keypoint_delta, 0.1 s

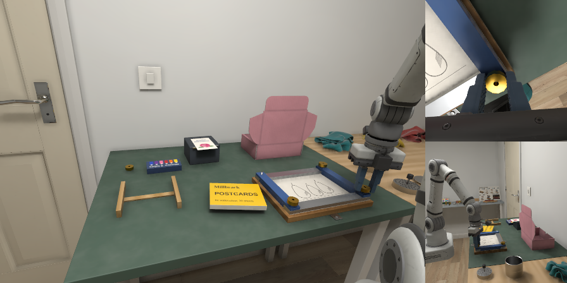R 448 321 529, 1 100 1, 98 0 -19, 25. Camera 376, 1 35 94, 100 -4 0

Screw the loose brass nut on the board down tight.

R501499499488500491511500511
